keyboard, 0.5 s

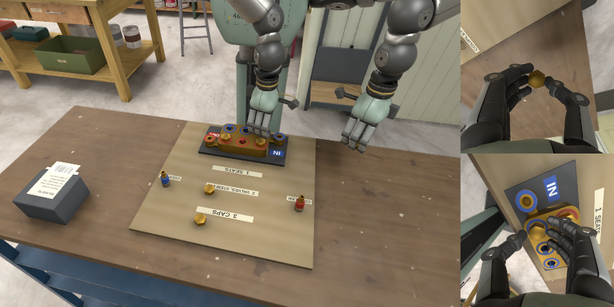R 92 538 645, 0 100 1, -48 1 -88, 33, tips 0 -26 145, 23 24 146, 0 25 147, -23 24 147. L 331 499 533, -4 100 -4, 68 6 73, 23, tips 0 20 145, 23 -15 145, 0 -21 147, -23 -16 145. Base. Camera 618, -1 71 70, 100 2 0

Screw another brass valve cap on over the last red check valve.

R> f2 q2 x24 thumb 0 6 0 index 0 -5 0 middle 0 -4 0 ring 0 -5 0 L> x15
